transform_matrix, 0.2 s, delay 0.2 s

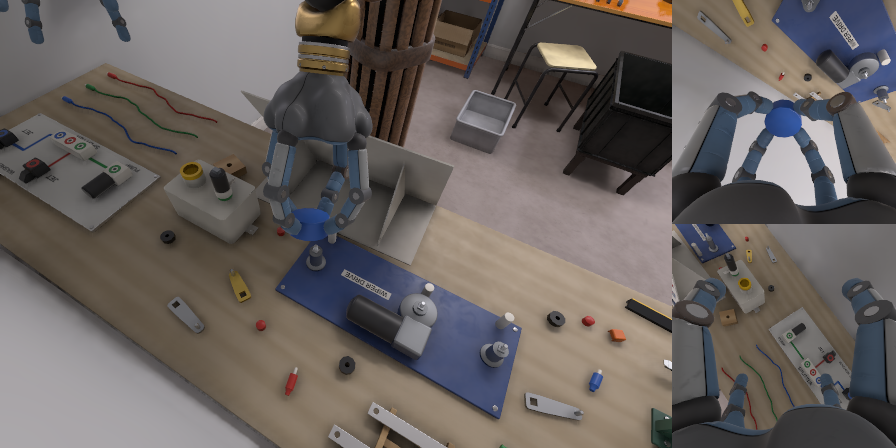R 567 10 337, 12 66 -74, 74 -55 -37, 195, tips 0 -110 179, 109 0 179, 0 109 179, -109 0 179. L 323 579 273, 29 41 -86, -80 -39 -45, 49, tips 0 32 178, 34 0 178, 0 -36 178, -35 0 178. Base. Camera 430 844 644, -29 -51 -81, -90 44 4
right matrix: 0.656 0.745 0.120 0.567 0.509 -0.555 0.658 0.010 0.557 -0.371 -0.743 0.337; gripper: 0.195; thumb: 0.000 -0.110 0.179; index: 0.109 0.000 0.179; middle: 0.000 0.109 0.179; ring: -0.109 0.000 0.179
left matrix: 0.524 -0.802 0.286 0.323 -0.823 -0.390 0.414 0.579 -0.221 -0.453 -0.864 0.273; gripper: 0.049; thumb: 0.000 0.032 0.178; index: 0.034 0.000 0.178; middle: 0.000 -0.036 0.178; ring: -0.035 0.000 0.178
base: 0.000 0.000 0.000

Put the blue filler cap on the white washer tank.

right matrix: 0.656 0.745 0.121 0.567 0.509 -0.554 0.659 0.010 0.558 -0.370 -0.743 0.337
left matrix: 0.422 -0.827 0.372 0.372 -0.894 -0.311 0.323 0.488 -0.151 -0.469 -0.870 0.269; gripper: 0.035; thumb: 0.000 0.016 0.171; index: 0.014 0.000 0.169; middle: 0.000 -0.014 0.167; ring: -0.012 0.000 0.167
